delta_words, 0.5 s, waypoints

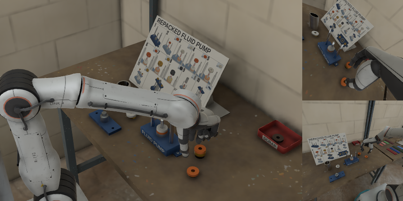R 126 984 1068, 1 100 3, 46 -3 89, 53, tips 21 29 177, 34 103 178, 9 103 178, -14 57 94, -30 55 85. Base. Camera 1104, 0 60 80, 100 0 0

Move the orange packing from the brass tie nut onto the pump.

R right 12 down 61 near 20 cw 2 tipright 1 open 1t500499500r500500500l500500500 B500500500
